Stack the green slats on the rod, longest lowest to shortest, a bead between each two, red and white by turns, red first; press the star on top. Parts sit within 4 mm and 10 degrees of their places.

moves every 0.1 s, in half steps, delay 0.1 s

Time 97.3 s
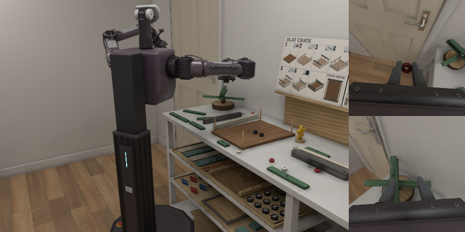C518 R588611782529547583594500467044e583572650 L486573858557571542559500420021e395536774

R559436425502518501500
R559436425501518498500
R558438427501516498500
R558440427503516499500
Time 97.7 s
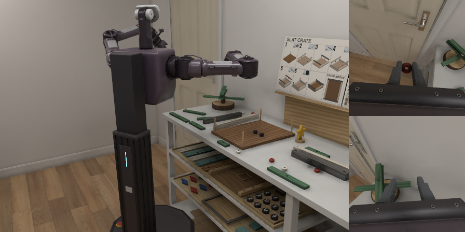C518 R601598766540546579589500455044e583568636 L486573858557571542559500420021e395536774

R558438427503518499500
R556438426501518498500
R556438426501516498500
R556438426501516498500e486486464
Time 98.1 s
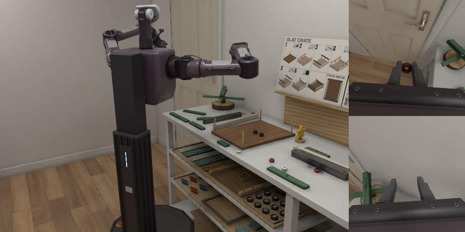C518 R614585750551544574583500444044e580565624 L486573858557571542560500420021e395536774

R556438426501518498500
R556438426501518498500
R553442431501516498500
R547448437501514498500
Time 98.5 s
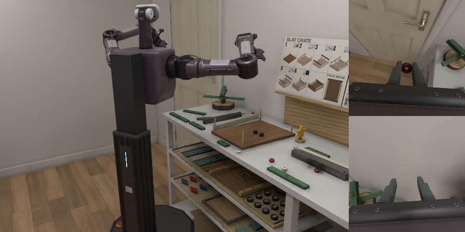C518 R626571734560543568575500434044e577563615 L486573858557571542560500420021e395536774

R533462454500510500500
R521476471500506500500
R508486486
R500494496500502500500
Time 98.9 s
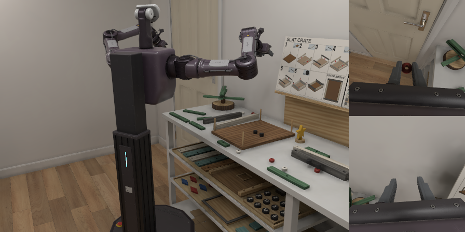C518 R633564725564542564571500429044e576563612 L486573858557571542560500420021e395536774

hold
hold
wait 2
R496498500
hold
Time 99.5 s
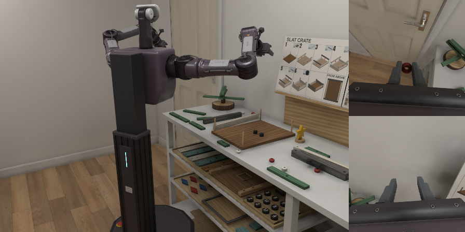C518 R633564725565543563570500429044e576563613 L486573858557571542560500420021e395536774

hold
hold
B500501497
B498502488
B495505475
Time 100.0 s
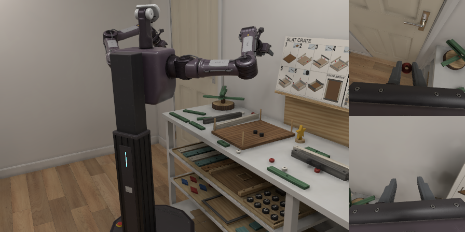C518 R633564725565543563570500428044e576563612 L487573858557571542559500419021e395536774

B493508462
B492510451
B490512442
B489514435
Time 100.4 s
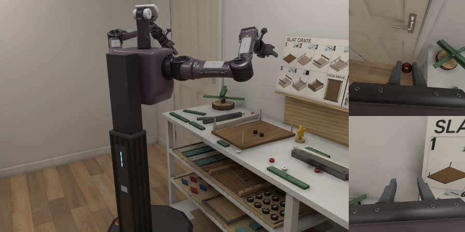C518 R635564704571543556562500421044e565563599 L504573852561570536550500414021e403536779

B488515429
B488515426
B488515426
B488515428
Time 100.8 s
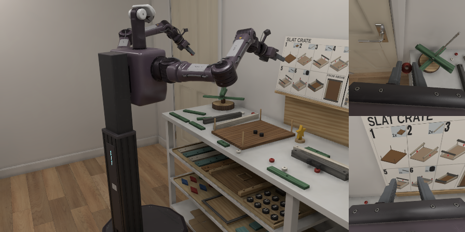C518 R632564664581543540544500410044e542563576 L535573837567571522531500405021e421536786

B489514432
R496498502 B490513439
B491511447
B493508458
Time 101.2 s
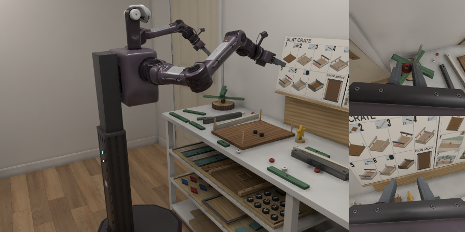C518 R620564626588543522524500403044e514563559 L561573815570571507510500401021e440536789

B495506470
B497503483
hold
hold
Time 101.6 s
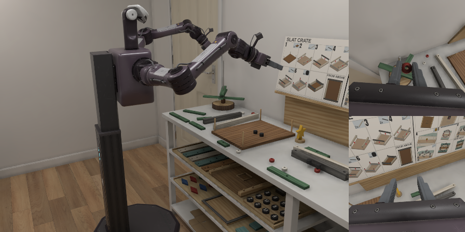C518 R612564610590543513515500401044e500563553 L572573803571571501501500400021e449536789

hold
hold
hold
L501504507
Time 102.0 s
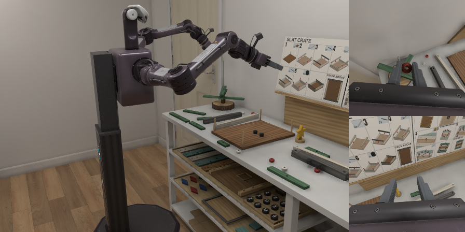C518 R613564610589543513514500401044e500563553 L572573803571571500501500400021e449536789

L505510516
L507514520
L505512519
L501506510
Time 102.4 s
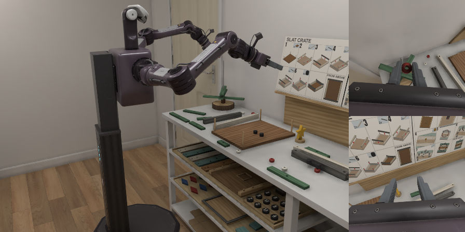C518 R612564610590543513514500401044e500563553 L574575806571571500501500400021e450537789

hold
R496498500
hold
hold
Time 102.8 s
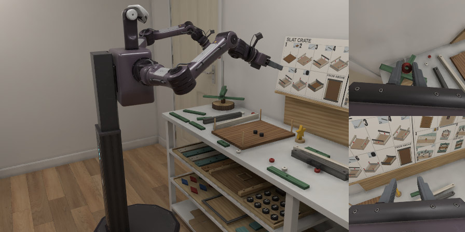C518 R612564610590543513514500401044e500563553 L574576808571571500501500400021e451537789

hold
L497500501
L497500501
L497500501
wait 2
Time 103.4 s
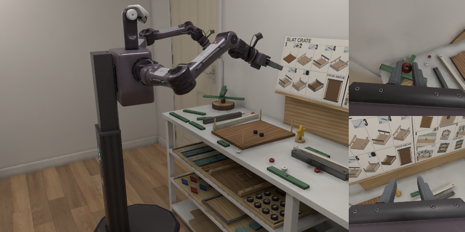C518 R612564610590543513514500401044e500563553 L574576808571571500501500400021e451537789

L503500502
L512502502
L523506504
L529508505
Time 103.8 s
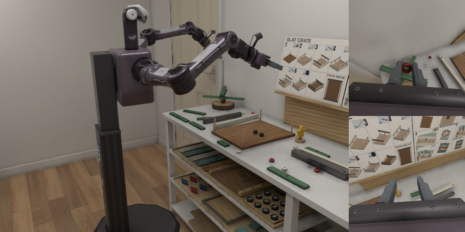C518 R612564610590543513514500401044e500563553 L577577808571571500501500400021e453537788

L525508505
L517504503
L506506501
L497508501
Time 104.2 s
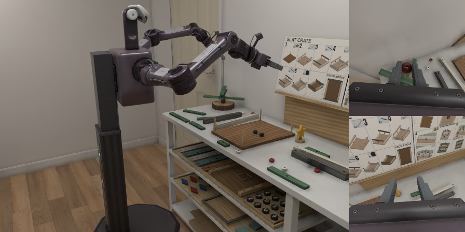C518 R613564610589543513514500401044e500563553 L582579809571571500500500400021e460538785

L495512502
L497518501
L497530501
L497542501
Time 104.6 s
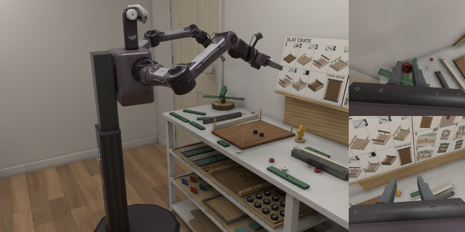C518 R612564610590543513514500401044e500563553 L582582809571571500501500400021e460539786

L496546500
L496550500
L497570501
L497596501
